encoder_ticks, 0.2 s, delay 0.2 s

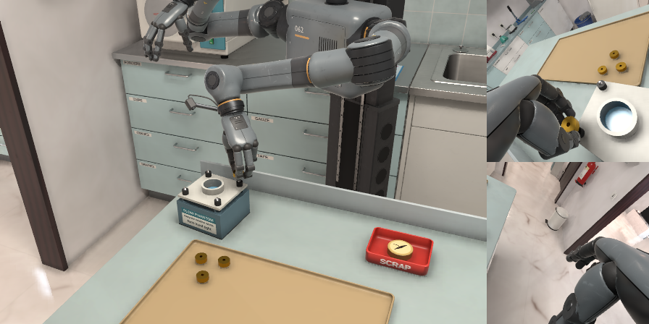R joints 39 71 -5 139 71 -104 58, 477 -225 1187, 1 0 -100, 100 0 1, 96, tips 17 -13 122, 29 106 123, 6 107 125, -18 107 121. L joints 87 53 -89 113 76 -107 154, 545 154 988, 0 0 -100, -22 -97 0, 18, tips 17 -32 123, 25 -67 124, 6 -66 124, -14 -42 56. Torso joints 666. Base. Camera 1141 962 1570, -53 -70 -49, -78 62 -3
2489,2856,1989,3627,2857,868,2710,96,17,-13,122,29,106,123,6,107,125,-18,107,121,3041,2651,1037,3336,2907,829,3796,18,17,-32,123,25,-67,124,6,-66,124,-14,-42,56,666,0,0,2048

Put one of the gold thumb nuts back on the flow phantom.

2488,2856,1988,3628,2855,869,2710,96,17,-13,122,29,106,124,6,107,125,-18,107,121,3042,2649,1030,3332,2910,834,3797,4,18,-42,120,24,-61,122,6,-61,122,-13,-42,56,667,0,0,2048
